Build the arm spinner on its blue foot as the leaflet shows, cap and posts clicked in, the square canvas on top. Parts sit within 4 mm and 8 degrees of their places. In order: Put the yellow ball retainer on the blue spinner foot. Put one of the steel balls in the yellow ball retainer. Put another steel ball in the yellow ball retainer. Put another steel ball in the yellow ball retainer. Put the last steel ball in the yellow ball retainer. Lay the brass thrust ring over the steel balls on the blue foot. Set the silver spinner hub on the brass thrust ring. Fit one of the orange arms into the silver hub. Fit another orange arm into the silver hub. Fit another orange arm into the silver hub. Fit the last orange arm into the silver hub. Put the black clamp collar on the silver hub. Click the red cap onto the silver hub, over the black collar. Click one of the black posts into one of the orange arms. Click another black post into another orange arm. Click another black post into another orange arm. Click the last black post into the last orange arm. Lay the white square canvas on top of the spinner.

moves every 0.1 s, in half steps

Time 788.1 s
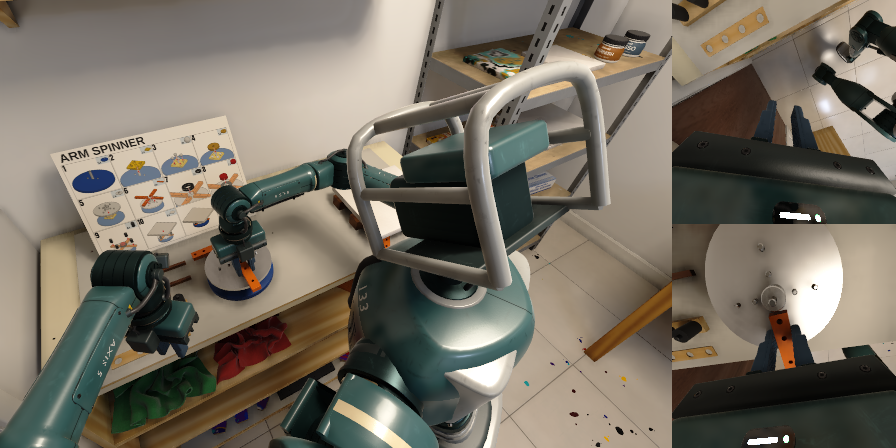C545 R451675386500600500583500556021e509630432 L435648323500600500599500488022e443594248

R500514500
R500514500
R500514500
hold
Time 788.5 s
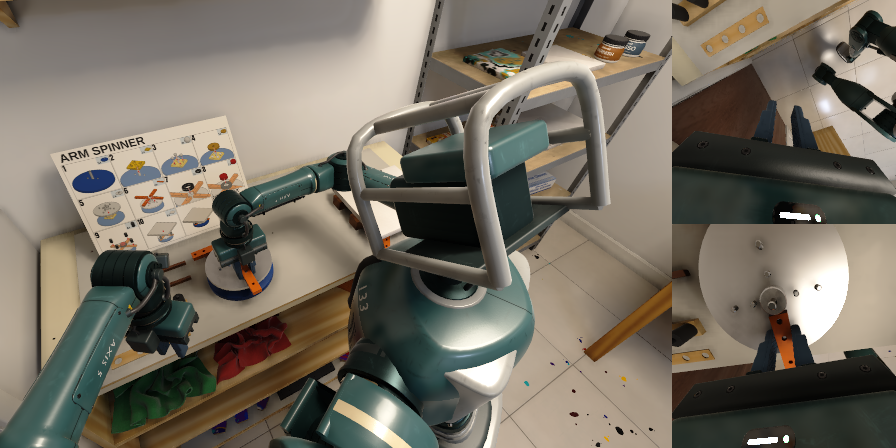C545 R451677386500600500583500556021e510631432 L435648323500600500599500488022e443594248

hold
hold
R500500500500500500513
hold
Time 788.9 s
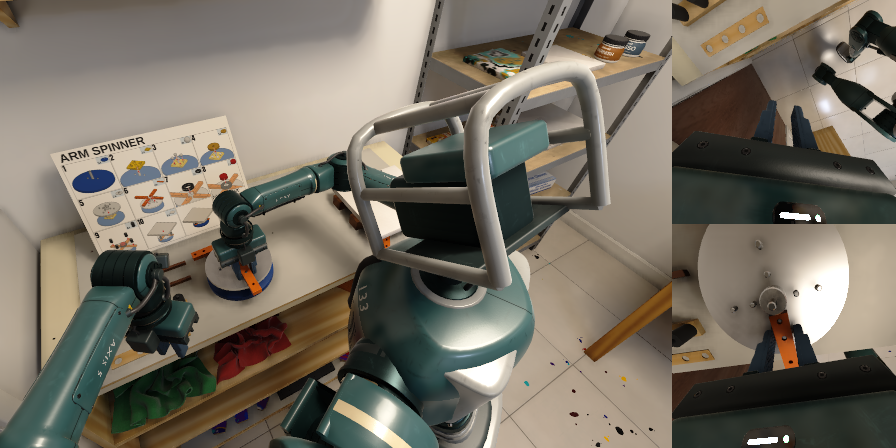C545 R451677386500600500583500556031e510631432 L435648323500600500599500488022e443594248

hold
hold
R500492500
R500478500
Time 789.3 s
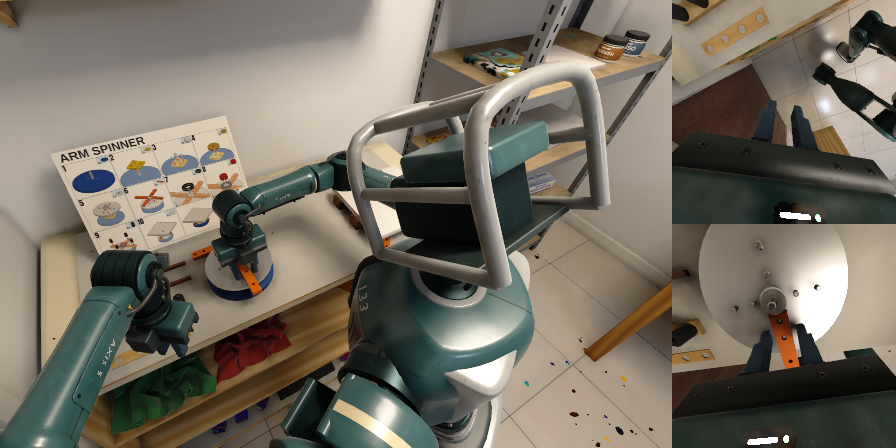C545 R451677386500600500583500556034e510631433 L435648323500600500599500488022e443594248

R506464513500496500508
R518456534500490500500
R531462562500486500500
R540480583500480500500
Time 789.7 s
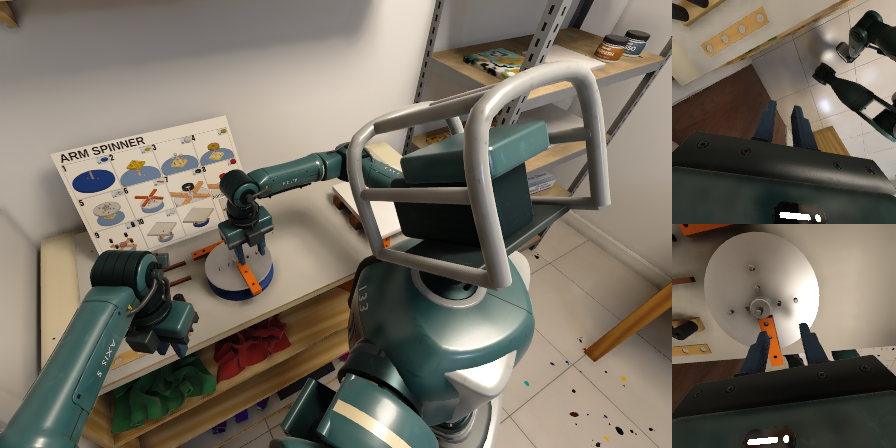C545 R456669395500600500579500562042e514627437 L435648323500600500599500488022e442594248

R546494596500476500500
R549500597500476500500
R549502597500476498500
R549502597500476498500
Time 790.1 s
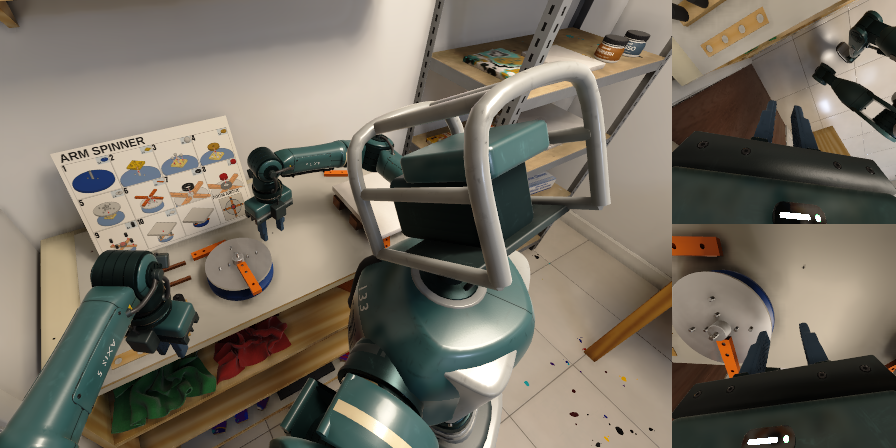C545 R465668413500600500568500573042e530627448 L435648323500600500599500488022e443594248

R549500599500476500500
R549500599500476500500
R549500597500476500500
R549500597502476500500
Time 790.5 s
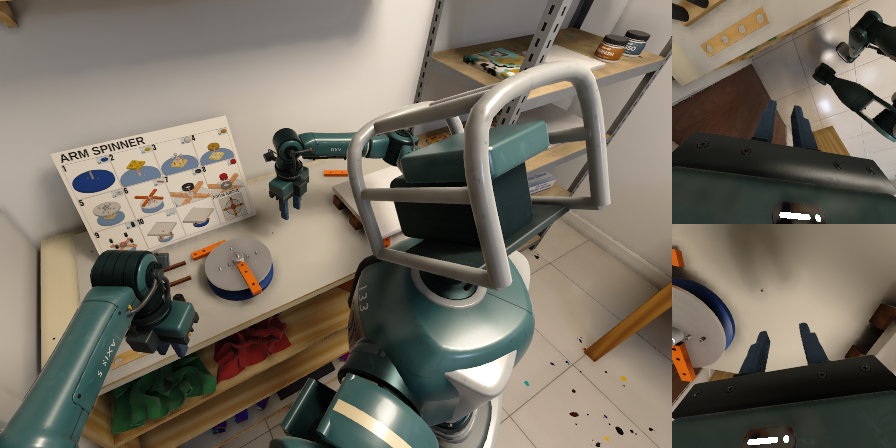C545 R475668433500600499554501584042e547626454 L435648323500600500599500488022e443594248

R549500597502476500500
R549500597500476500500
R549502599500476498500
R549502599500476500500e549488504
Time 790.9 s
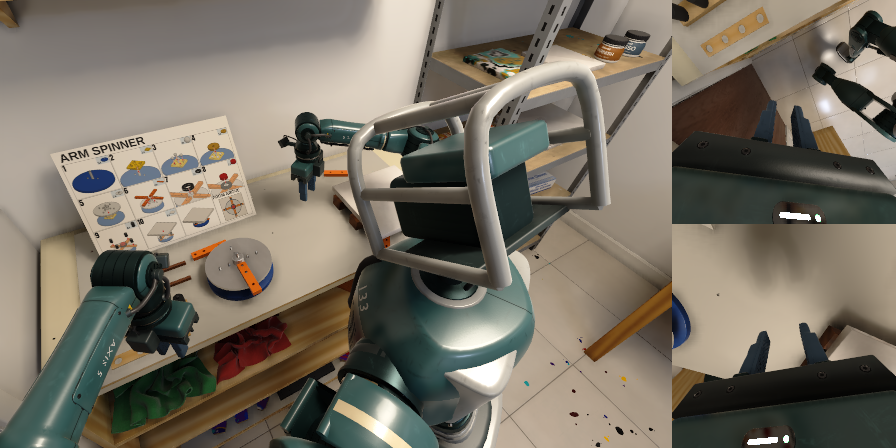C545 R487669456500600499537500593042e560625457 L435648323500600500599500488022e443594248

R549500597502476500500e545486503
R549498597502476500500
R549500597500474500500
R549500599500474500500
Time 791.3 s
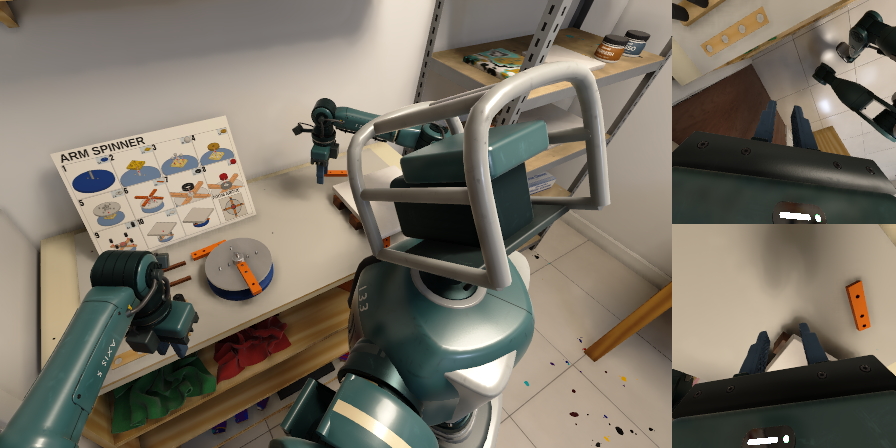C545 R496668474500600500522501598042e568623457 L435648323500600500599500488022e443594248

R549500599502476500500
R549500599502476500500
R547502600502476500500
R547506598500476500500
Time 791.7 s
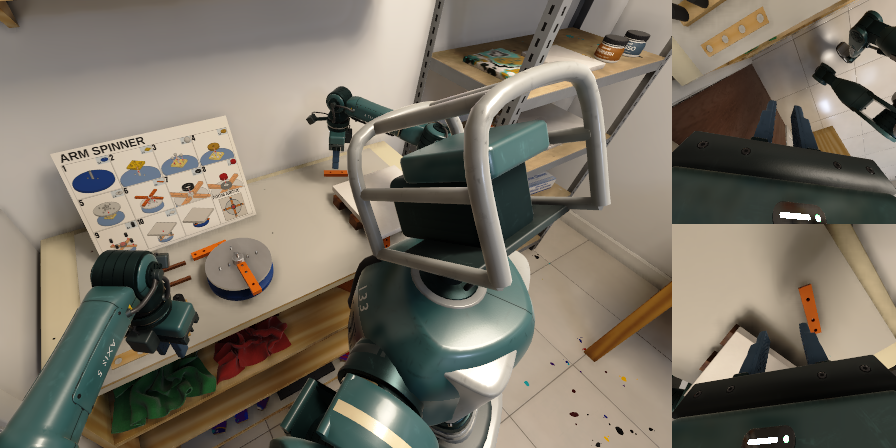C545 R508669497500600499503501600042e571622457 L435648323500600500599500488022e443594248

R540522583500478500500
R528544558502484500500
R516554534502492500500
R504544513
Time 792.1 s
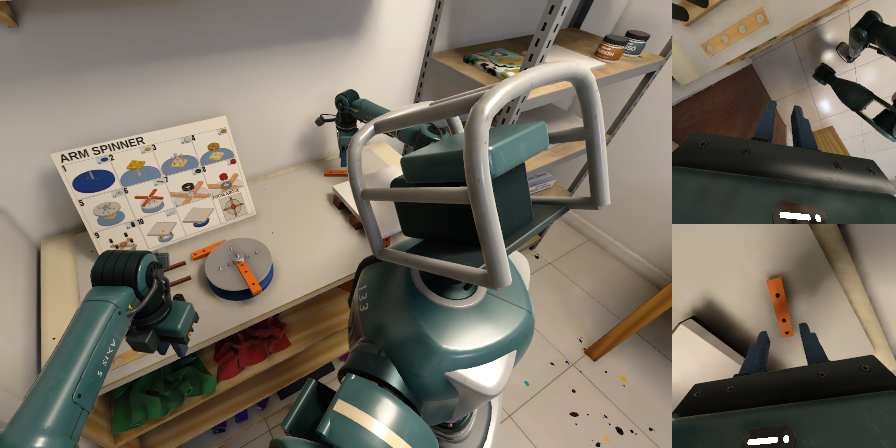C545 R513677508500600499493501600042e568624457 L435648323500600500599500488022e443594248

R500528502
hold
hold
hold
R500514500
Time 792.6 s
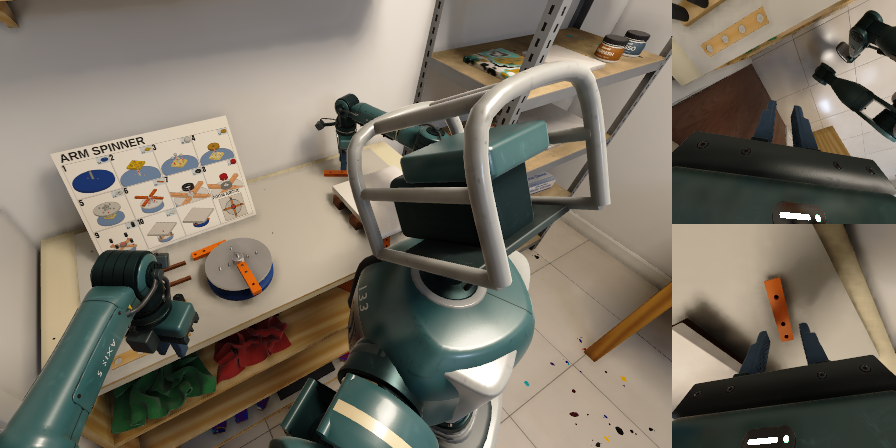C545 R513680508500600500493500600042e568625457 L435648323500600500599500488022e443594248

R502528500
R502538498
R502538498
R500532498
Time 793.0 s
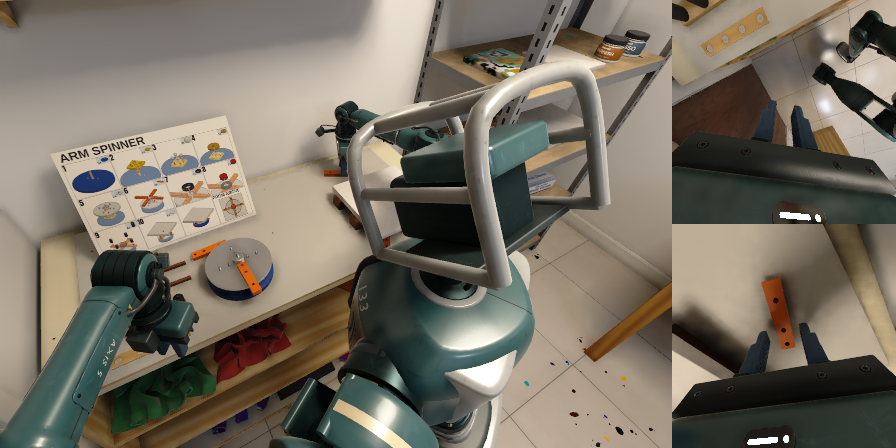C545 R514687508500600500493500600042e568627456 L435648323500600500599500488022e443594248

R500524500
R500512500
hold
R500500500
R500500500500500500471
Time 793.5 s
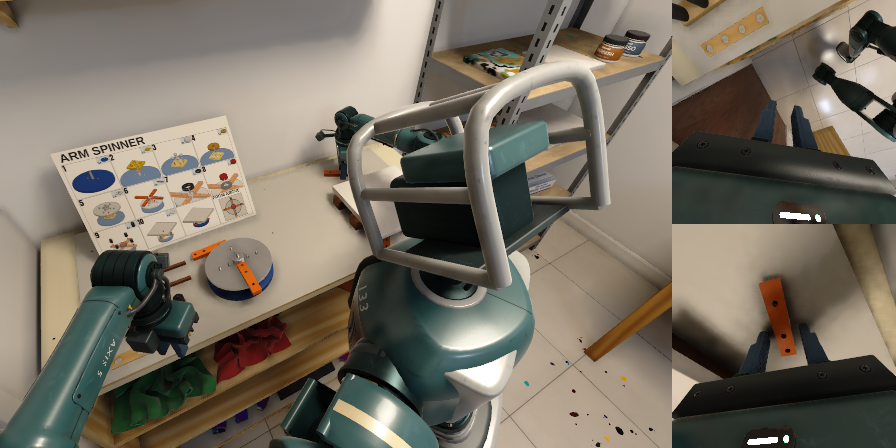C545 R514690508500600500493500600042e568628456 L435648323500600500599500488022e443594248

hold
hold
hold
hold
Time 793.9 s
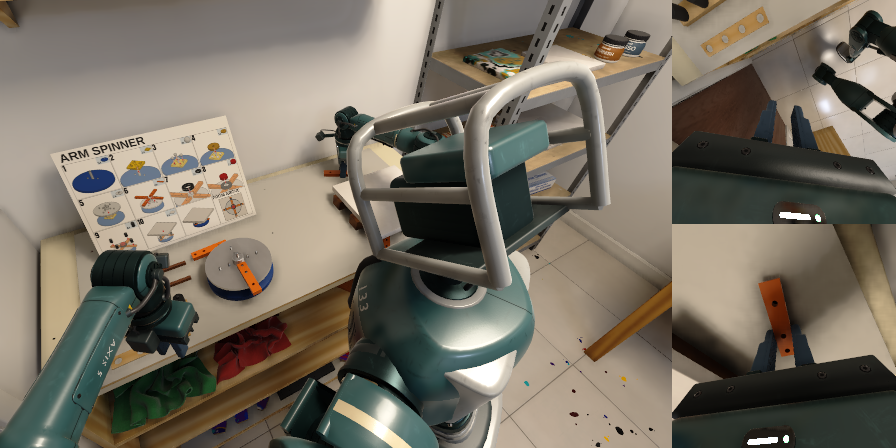C545 R514690508500600500493500600022e568628456 L435648323500600500599500488022e443594248

hold
hold
hold
R500484500
R500466500
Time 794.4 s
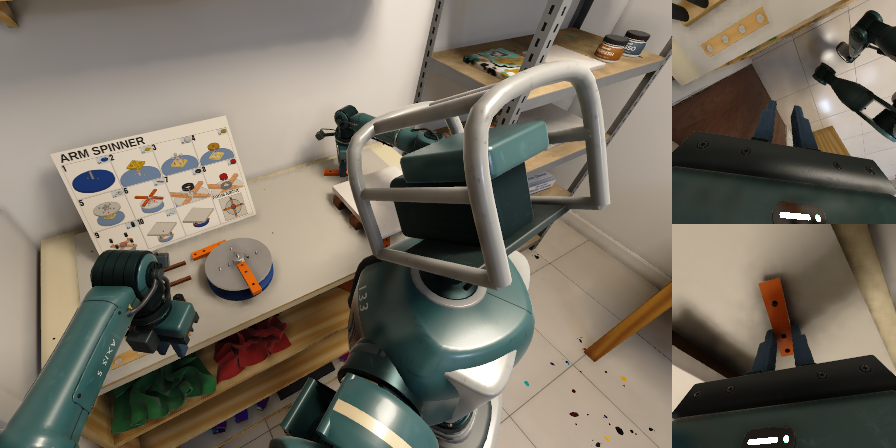C545 R514688508500600500493500600021e568628456 L435648323500600500599500488022e443594248

R500440500
R500420500
R498402498
R492398491500498500500
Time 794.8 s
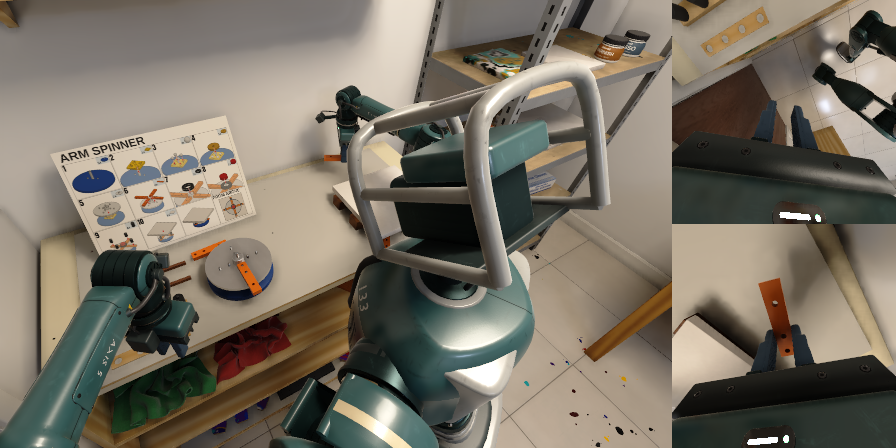C545 R513670507500600500493500600021e568623457 L435648323500600500599500488022e443594248

R476416463500494500500
R459442436500492500500e500482502
R445472416500490498500e498490500
R440490409500488500500
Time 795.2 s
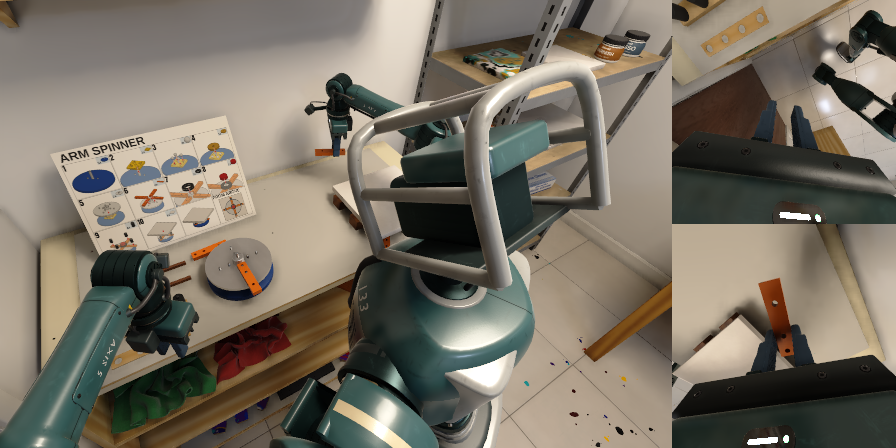C545 R506660496500600500488500599021e568620457 L435648323500600500599500488022e442594248

R438500405498488500500
R438502405498488500500
R438502405498488500500
R438500407498488500500
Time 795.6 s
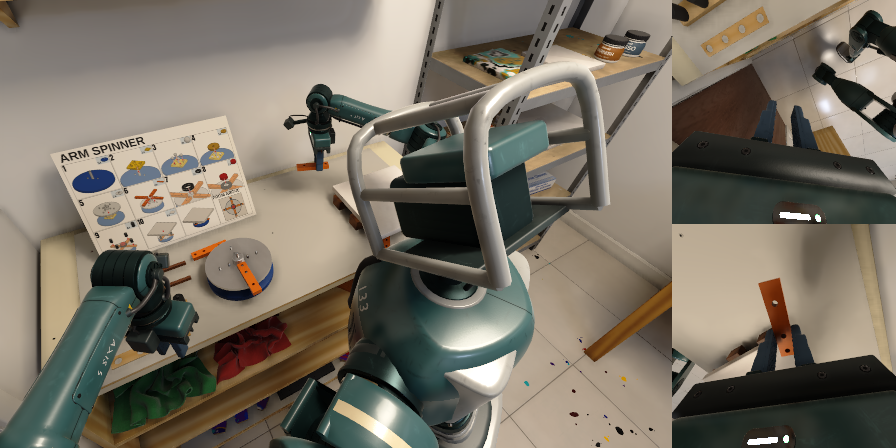C545 R491660474500600500478500598021e564621457 L435648323500600500599500488022e443594248

R440500407498488500500
R440500407500488500500
R440500407500488500500
R438500407500488500500
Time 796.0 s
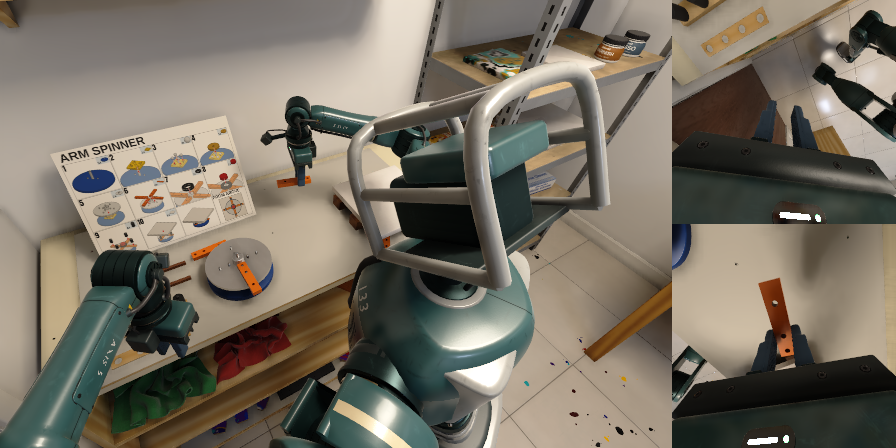C545 R479660455500600500470500595021e553622456 L435648323500600500599500488022e443594248

R438500407498488500500e435496486
R438500407498488500500
R440498407500488500500
R440500407500488500500
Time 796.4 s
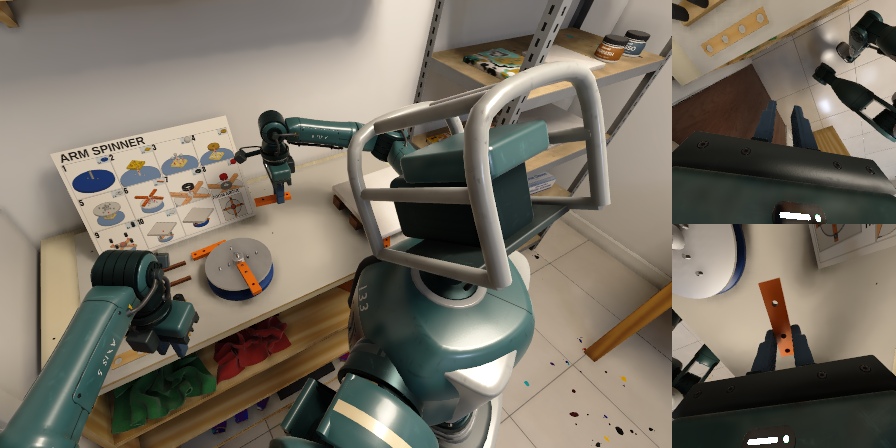C545 R466660436501600500462500592021e539621452 L435648323500600500599500488022e442594248

R438500407500488502500
R438500407500488502500
R438498407500488500500
R438500407500488500500
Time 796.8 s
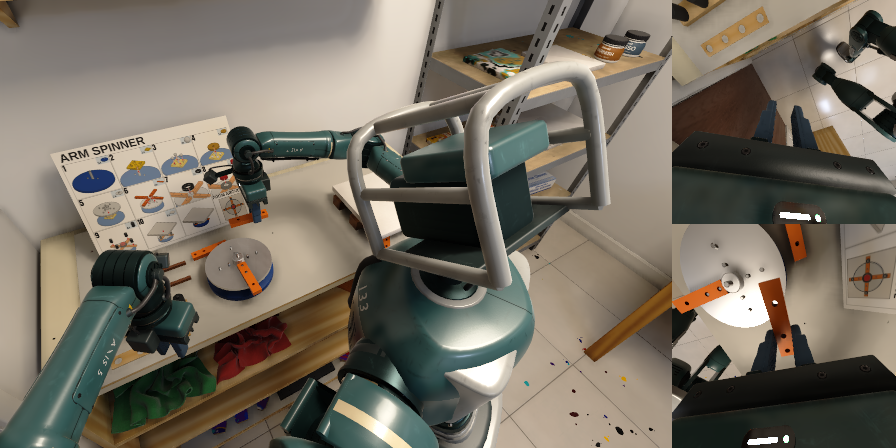C545 R452660416501600500454500589021e522621444 L435648323500600500599500488022e442594248

R438500407500490502500
R440500407500490502500
R440506409500488502500
R443516414500488500500
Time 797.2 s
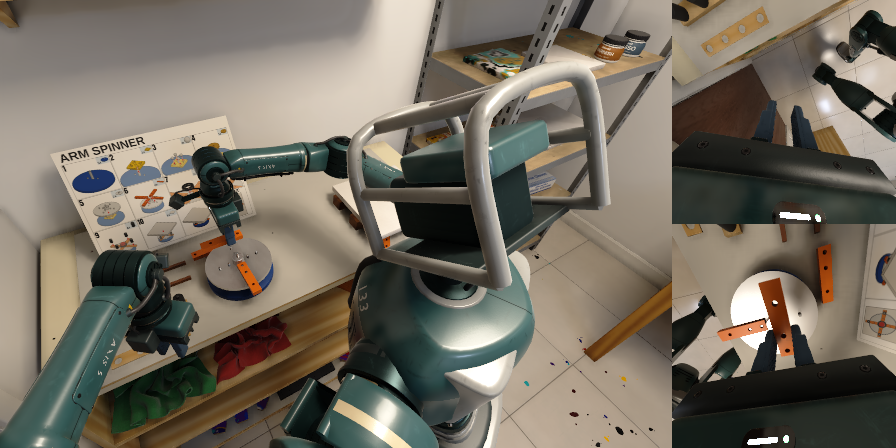C545 R440661397500600500447500585021e507620431 L435648323500600500599500488022e442594248

R457540436498492500500
R475558462498496502500
R489556486
R497538496500498500500
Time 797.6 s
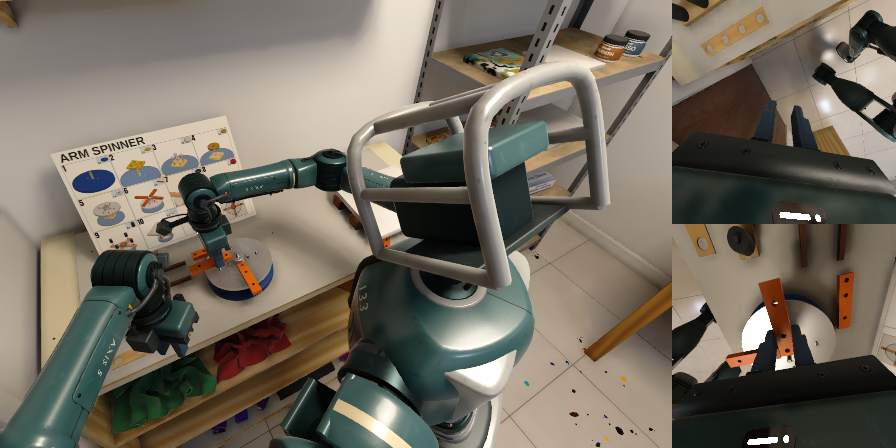C545 R435670390500600500445500583021e501624423 L435648323500600500599500488022e442594248

R500518500
R500508500
hold
hold
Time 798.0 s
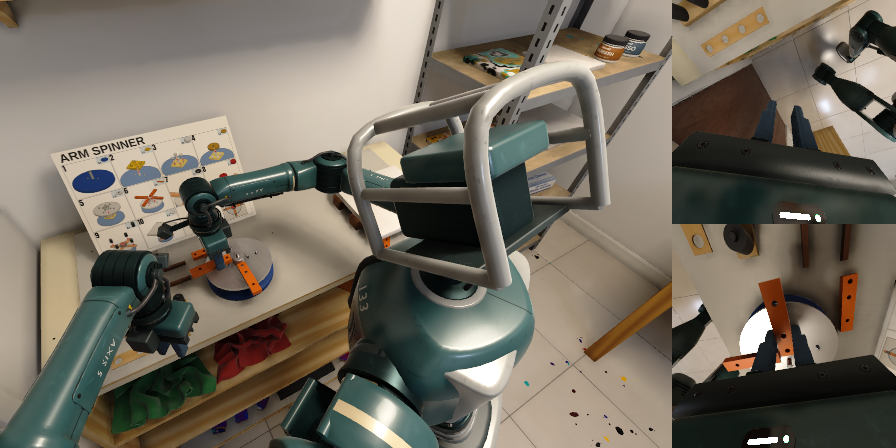C545 R435673390500600500444500583021e501625423 L435648323500600500599500488022e443594248

R502506498498500502500
R503512495
R504516497
R502514500
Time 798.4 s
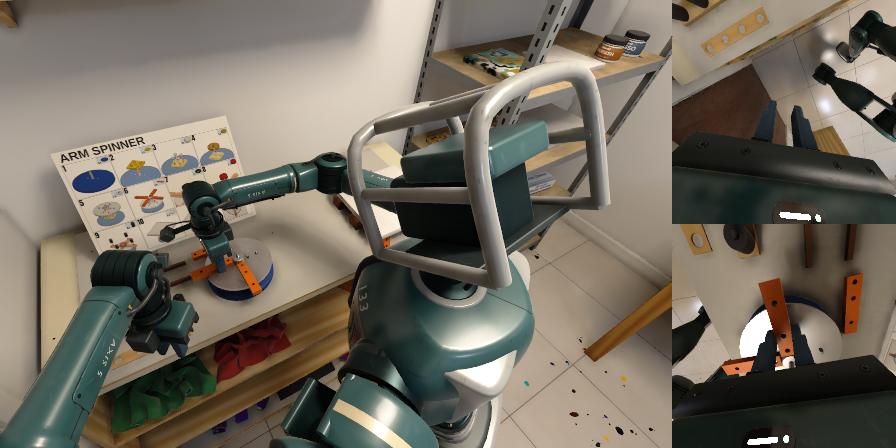C545 R435675389499600499444500583021e502627424 L435648323500600500599500488022e443594248

R500514500
R500514500
hold
hold
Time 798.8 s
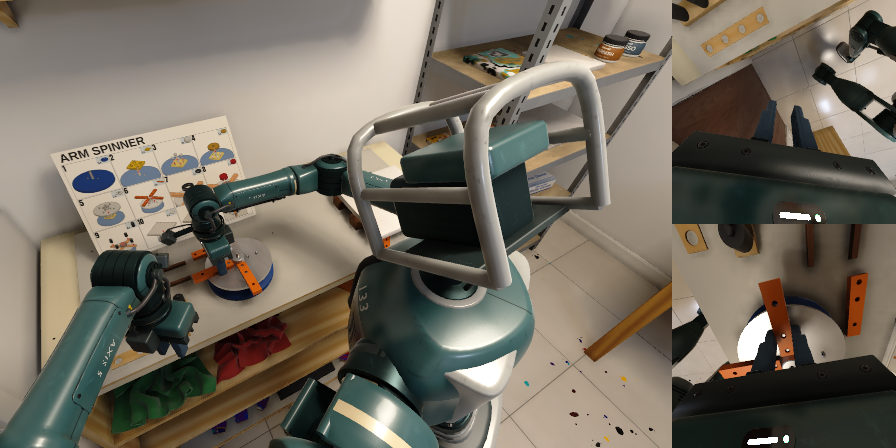C545 R435677389499600499444500583021e502628424 L435648323500600500599500488022e443594248

hold
R500500500500500500513
hold
hold
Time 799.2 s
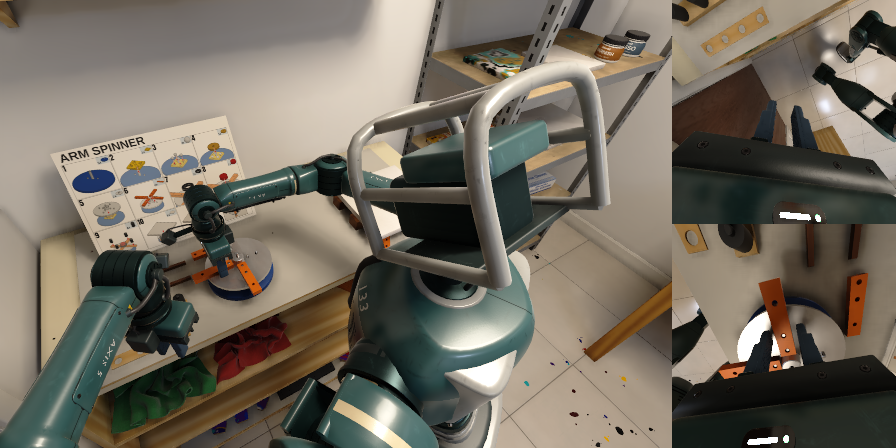C545 R435677389499600499444500583034e502628424 L435648323500600500599500488022e443594248

hold
R500492500
R500478500
R509458507500510500500
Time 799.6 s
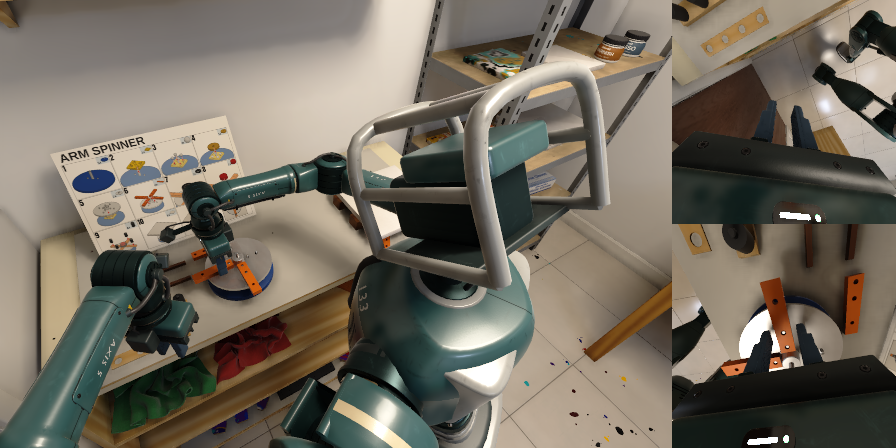C545 R435674389499600499444500583034e502627424 L435648323500600500599500488022e443594248

R523444516500526500500
R539442528500544500500
R554456534500560500500
R561472539500568500500
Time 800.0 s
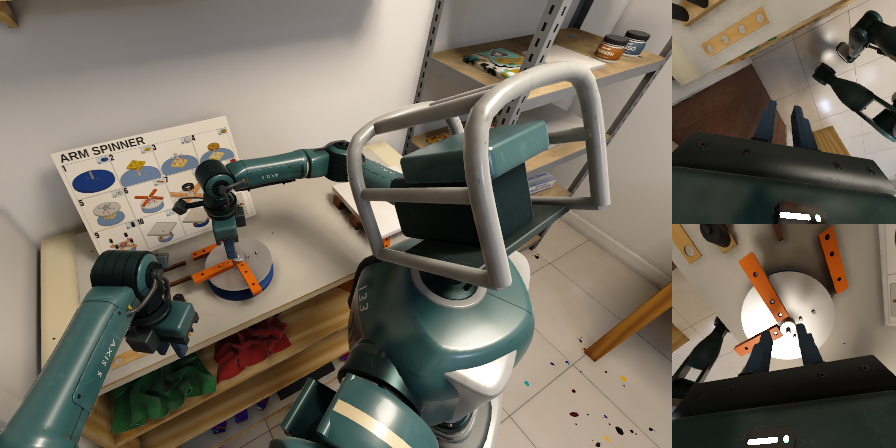C545 R444664395499600500476500597034e507623431 L435648323500600500599500488022e443594248

R564478542500572498500
R564480544500572498500e555476552
R564480542500572498500e559470549
R566480542500572498500e560480545
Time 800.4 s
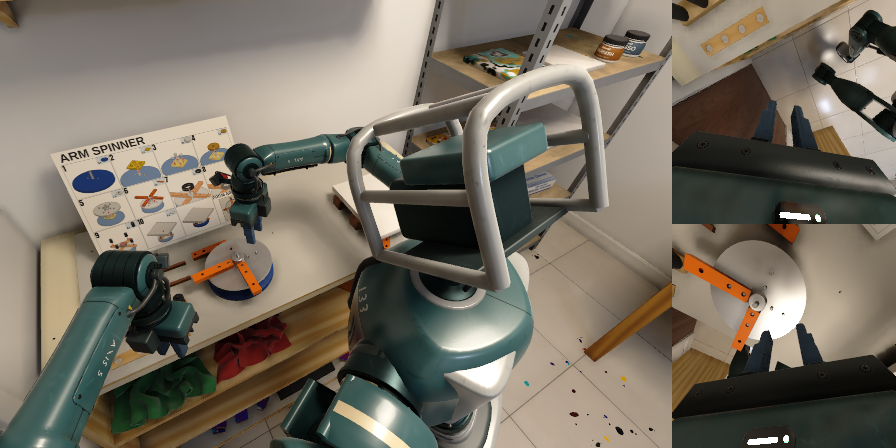C545 R456660403499600500521500598034e519619442 L435648323500600500599500488022e443594248

R566480542500572498500e557492539
R564480542500572498500
R562480542500572498500
R564480542500572500500e570474531
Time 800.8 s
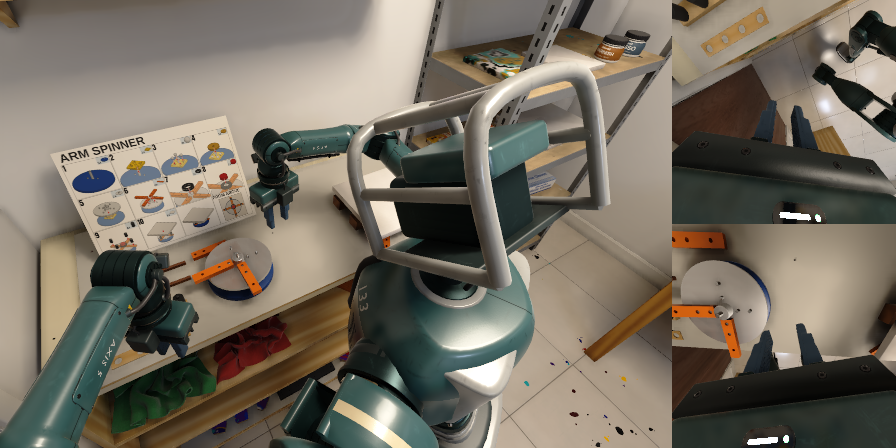C545 R471655413500600500572500570034e532618450 L435648323500600500599500488022e443594248

R564480542500572500500e574470528
R564478542500572498500
R563480540498572498500
R561480540498570498500
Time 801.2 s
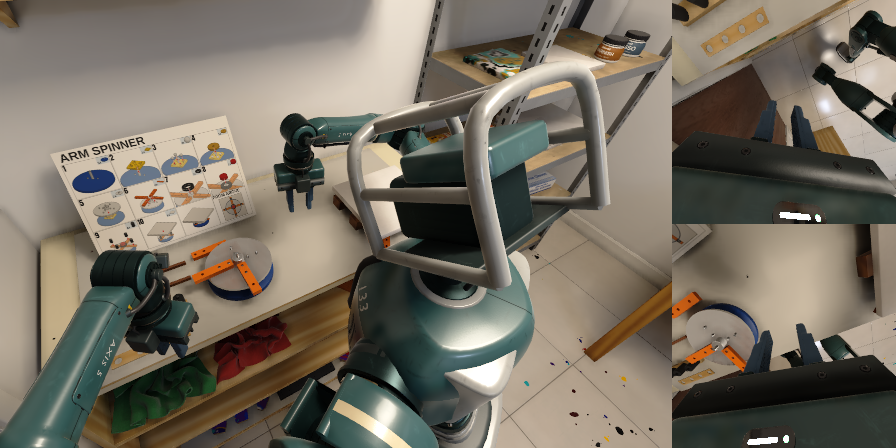C545 R484651421499600500597501525034e547614455 L435648323500600500599500488022e443594248

R559482539500564498500
R548484531500554498500
R532488521500538500500
R518494513500522500500
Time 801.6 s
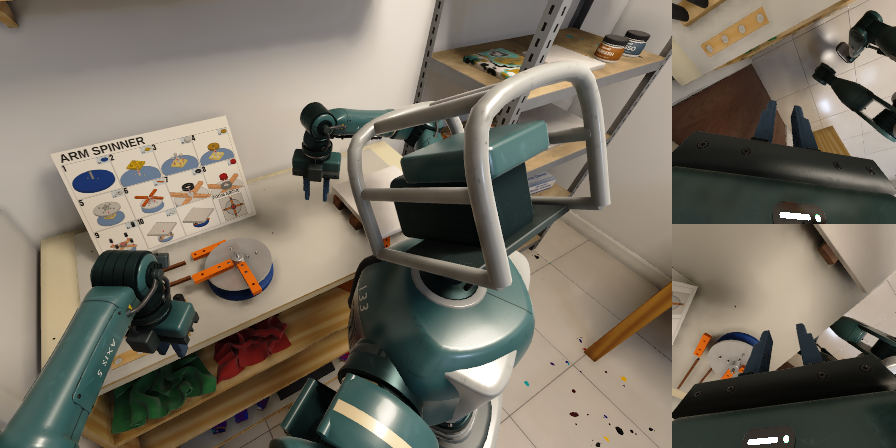C545 R493648427499600500600501490034e559613457 L435648323500600500599500488022e443594248

R509498507500510498500
R502500502
hold
hold
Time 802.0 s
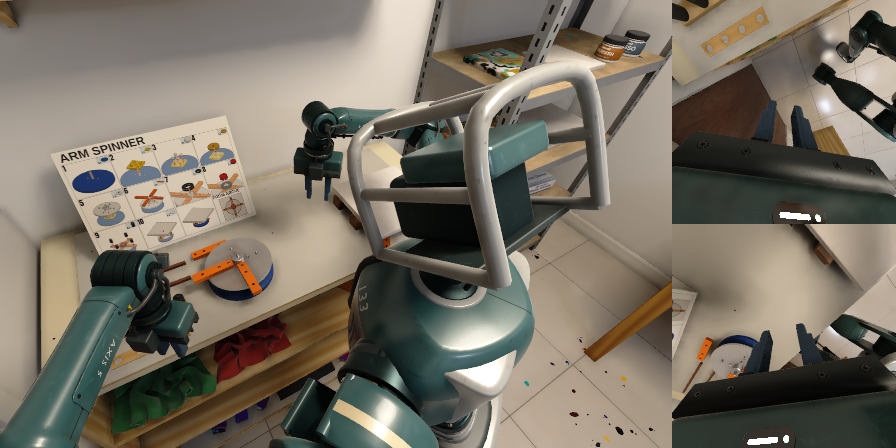C545 R494648427500600499599500488034e560613457 L435648323500600500599500488022e443594248

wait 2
B499499495
B499497487
B499494477
B499491467
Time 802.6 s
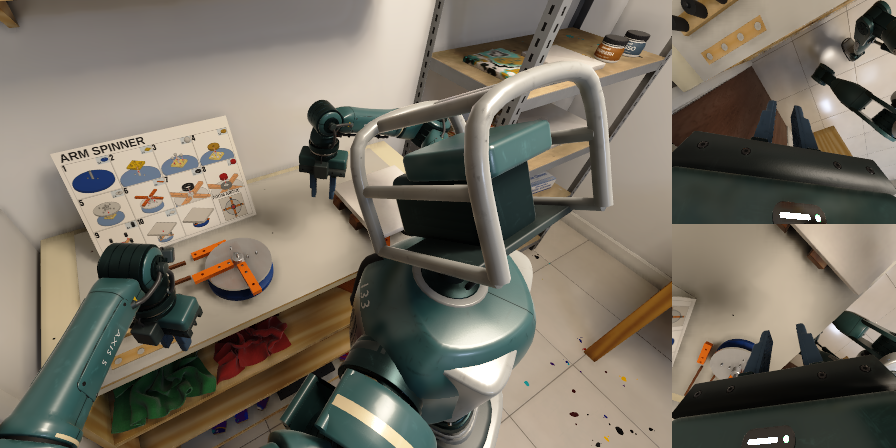C545 R498648430500600500599500485034e565613457 L436648327500600500599500485022e441594252

B498488458
B498486450
B497484442
B497483435
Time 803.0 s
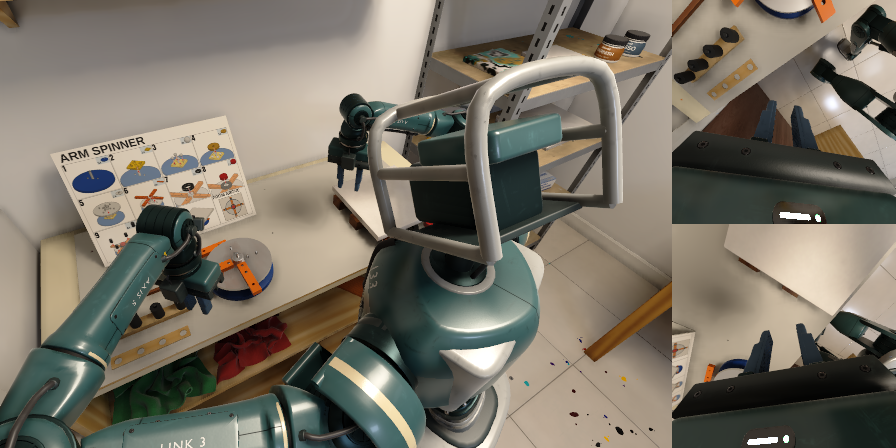C545 R517648440500600500596500471034e588613458 L442648347500600500596500471022e436594272

B496481429
B496480424
B496479420
B496478417
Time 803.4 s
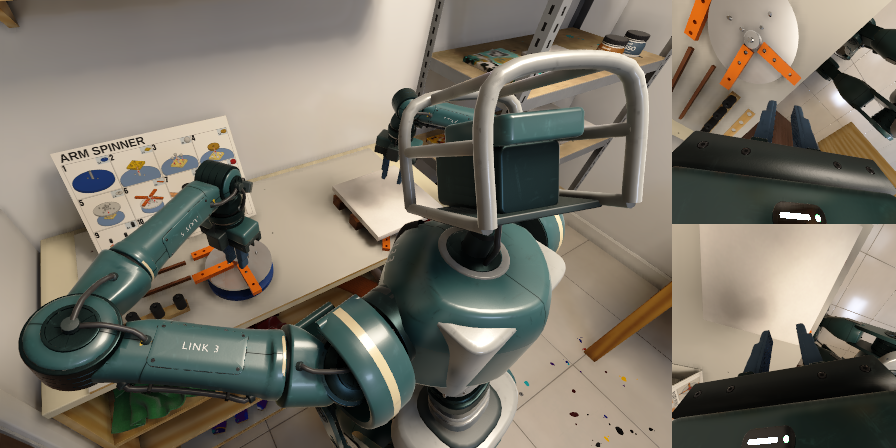C545 R549648450500600500587500451034e621613452 L455648376500600500587500451022e433594304

B496477416
B495477415
B495478416
B496478418
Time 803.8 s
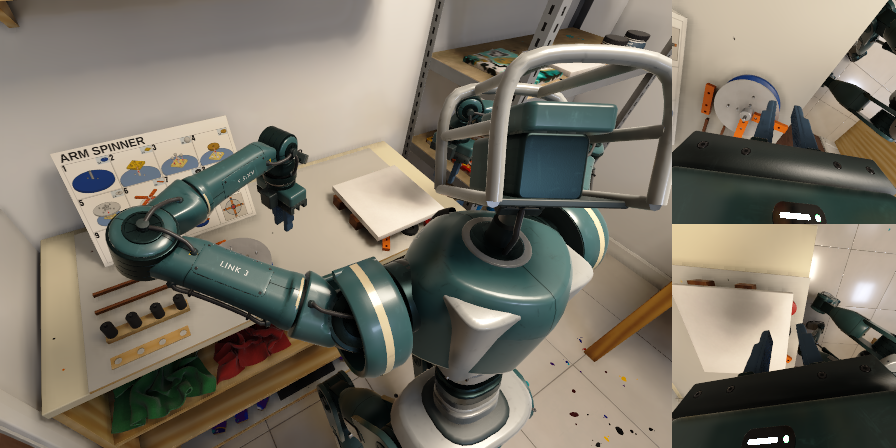C545 R587648453500600500572500431034e657613437 L478648404500600500573500431022e438594340

B496479421
B496480425
B496481430
B497483437
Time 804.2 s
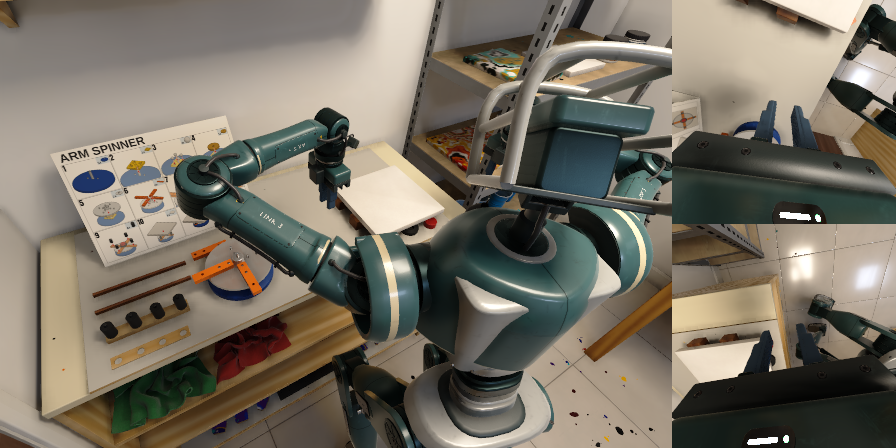C545 R620648448500600500556500417034e686613417 L503648424500600500556500417022e451594370

B498485444
B498487451
B498489459
B499492469
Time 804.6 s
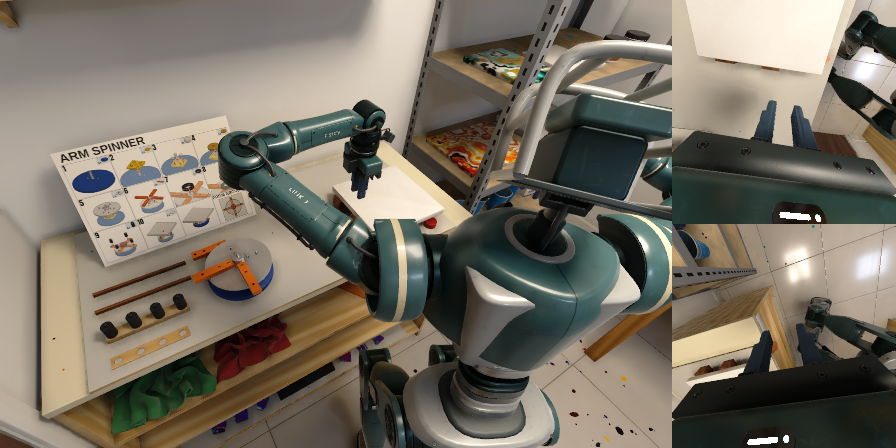C545 R642648440499600500543500410034e702613400 L522648434500600500543500410022e462594388

B499494479
B500497489
hold
hold
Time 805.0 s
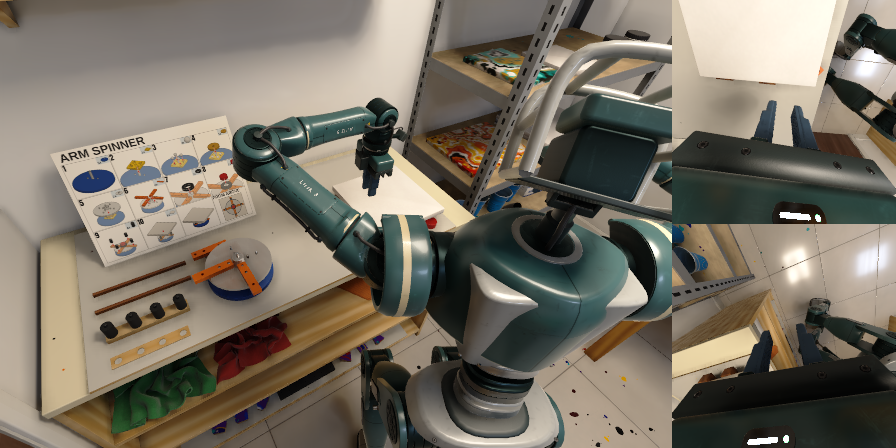C545 R647648438499600500539500408034e705613395 L528648436500600500539500408022e466594393

hold
hold
hold
L485504496500500500520
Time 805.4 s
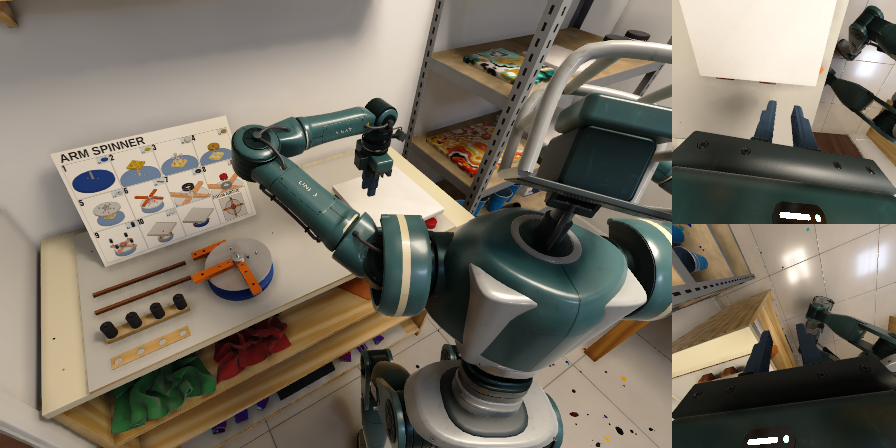C545 R647648438500600500539500408034e705613395 L527648436500600500540500408022e466594393

L466506493
L445512487500498500500
L426516484
L410518481500496500500
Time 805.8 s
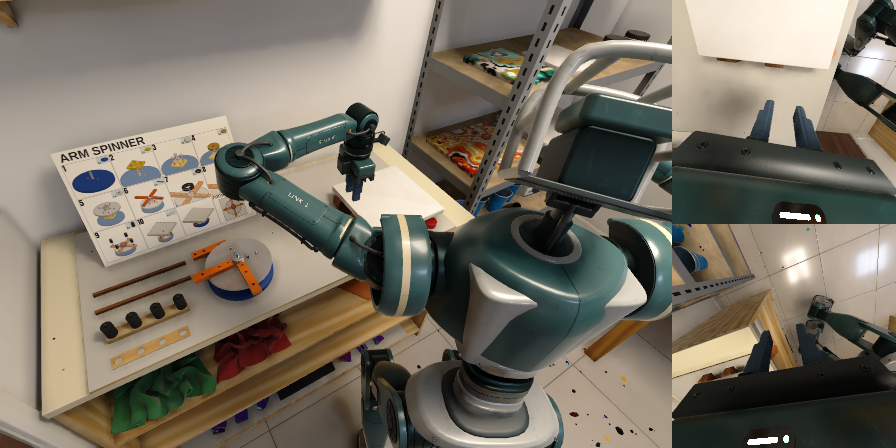C545 R647648438500600500539500408034e705613395 L514651434500600500541500409033e459599385

L399520478
L395522477500496500500
L395522479
L395522479500496502500
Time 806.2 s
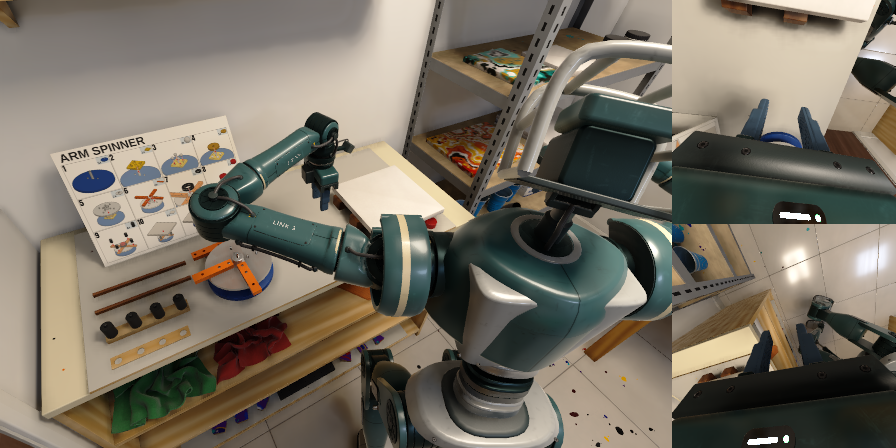C545 R647648438500600500539500408034e705613395 L492655429501600500543500410042e451609368

L395522479498496502500
L395522479
L395520479500496500500
L395520479500496502500
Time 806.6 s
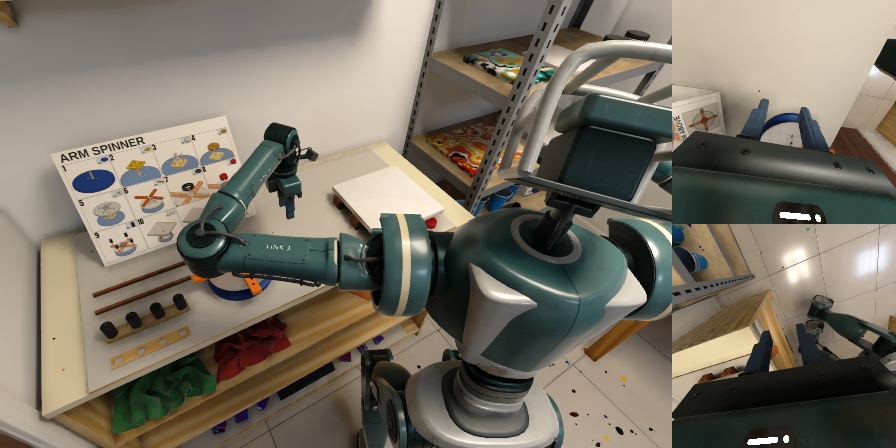C545 R647648438500600500539500408034e705613395 L470660424501600500546500411042e449618355

L395522477500496502500
L395522479e502528463
L395522479500496502500e505528471
L395520479
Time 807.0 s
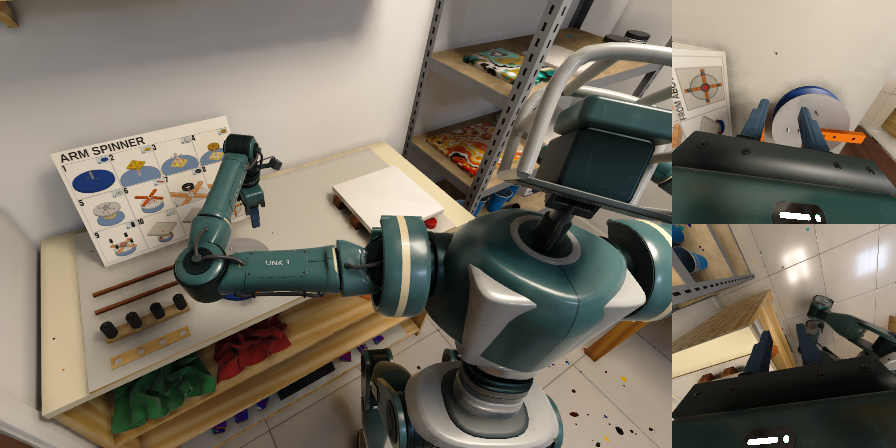C545 R647648438500600500539500408034e705614395 L448664420500600500548500412042e449624346

L393520479500496502500
L393524477
L395522481500496500500
L408522483
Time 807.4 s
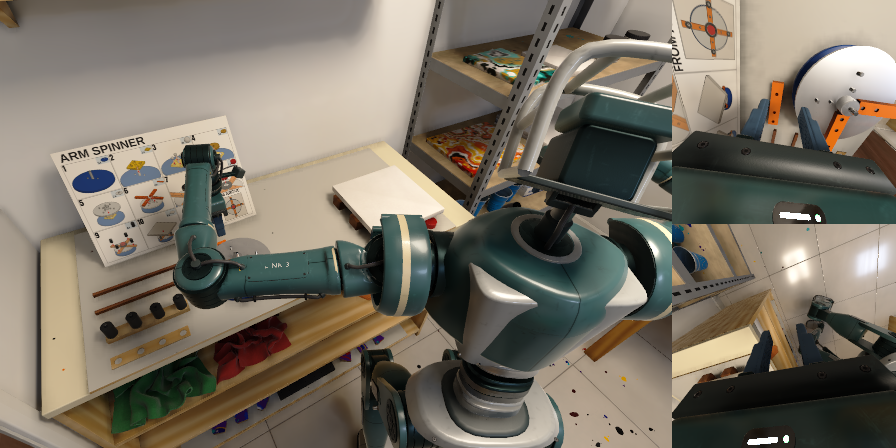C545 R647648438500600500539500408034e705613395 L426669415501600500550500413042e449624344

L425524486500498502500
L452526492
L475524496
L490514500
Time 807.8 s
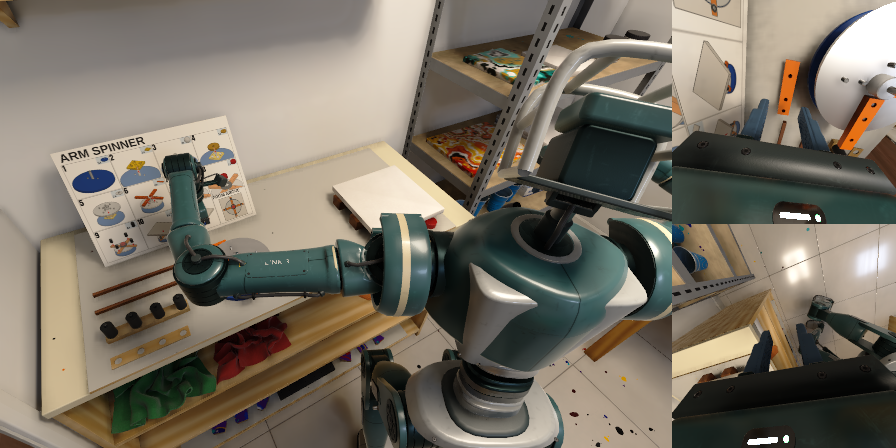C545 R647648438500600500539500408034e705613395 L417674413500600500550500414042e449623345

hold
hold
hold
L499512496500496500500
L496526490500492500500
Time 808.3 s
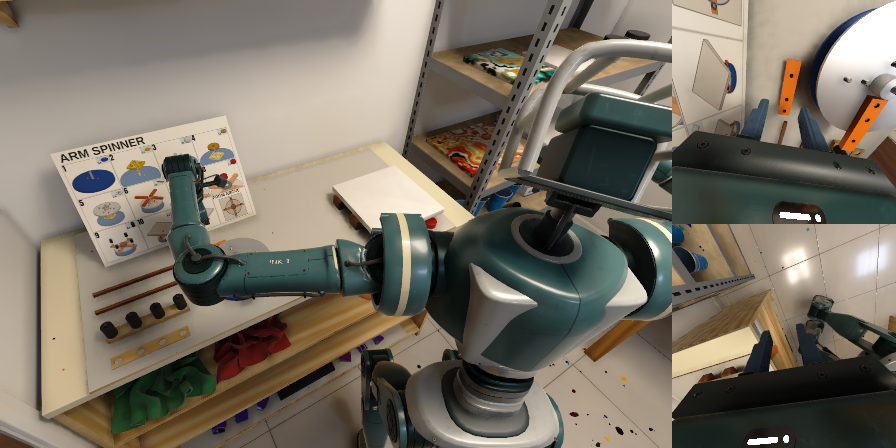C545 R647648438500600500539500408034e705613395 L417675413500600500551500414042e449624345

L496544487500490500500e501510492
L496552488500492500500e501512494
L499548494
L500538498
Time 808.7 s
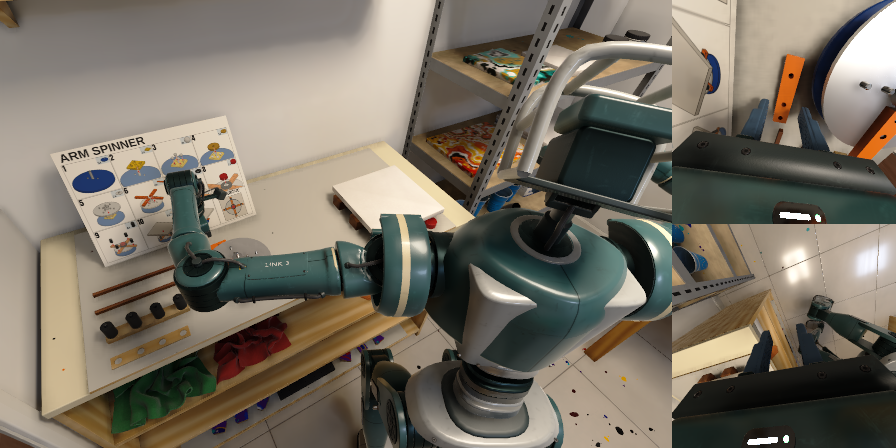C545 R647648438500600500539500408034e705613395 L416685411500600500556500417042e449625343

L500530500
L500522500
L500512500
L500504500
